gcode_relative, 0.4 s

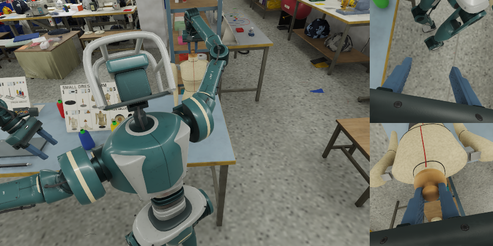R 506 -564 427, 21 -14 -97, 57 82 1, 24. L 277 279 355, -26 -37 -89, -80 59 -1, 62. Base. Camera -486 180 906, 65 -43 -63, -59 -81 -5

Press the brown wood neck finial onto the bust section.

T1 G91 G1 X1.0 Y-0.3 Z-9.6 A0.0 B0.0 C0.0 S0.0
